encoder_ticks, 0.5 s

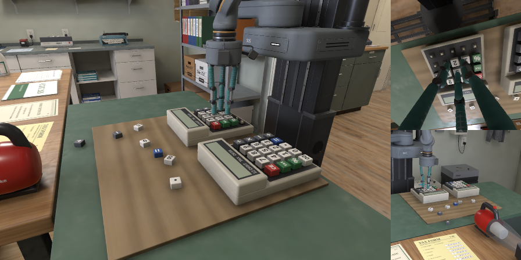R joints 74 -121 43 127 -2 12 14, 308 71 71, 0 1 -100, -50 87 0, 31. Torso joints 884. Camera 663 676 328, -37 -83 -43, -91 41 0
2885,673,2532,3489,2021,2185,2206,31,884

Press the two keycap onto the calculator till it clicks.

2889,663,2539,3493,2025,2173,2214,0,884
